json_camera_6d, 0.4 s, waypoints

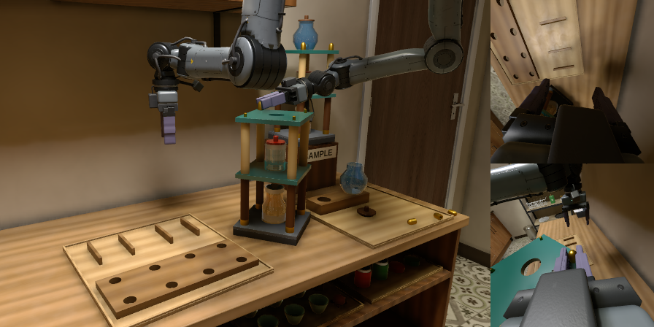R 51 -174 1142, -88 34 -34, -43 -24 87, 17. L -209 -74 1072, -1 96 26, -27 -26 93, 85. Base. Camera 1292, 1 -96 -27
{"right": {"position": [0.051, -0.174, 1.142], "rotation": [-0.215, -0.907, -0.362, -0.433, -0.243, 0.868], "gripper": 0.017}, "left": {"position": [-0.209, -0.074, 1.072], "rotation": [-0.962, 0.065, -0.267, -0.274, -0.257, 0.927], "gripper": 0.085}, "base": [0.000, 0.000, 0.000]}

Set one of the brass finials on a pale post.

{"right": {"position": [0.050, -0.175, 1.142], "rotation": [-0.225, -0.902, -0.368, -0.438, -0.244, 0.865], "gripper": 0.032}, "left": {"position": [-0.209, -0.074, 1.072], "rotation": [-0.963, 0.066, -0.260, -0.268, -0.258, 0.928], "gripper": 0.085}, "base": [0.000, 0.000, 0.000]}
